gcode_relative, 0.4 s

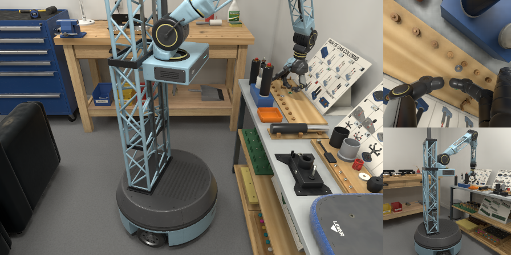R 610 303 822, -4 3 -100, -76 65 5, 9, tips 0 -18 158, 30 120 161, 0 14 160, -30 123 158. Base. Camera 493 -1124 1450, -24 80 -55, 96 29 1

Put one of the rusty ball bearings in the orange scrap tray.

G91 G1 X-3.6 Y3.6 Z12.6 A0.0 B0.0 C0.0 S21.2
M100 (thumb) 0.0 -6.5 0.1
M100 (middle) 0.0 6.4 0.0
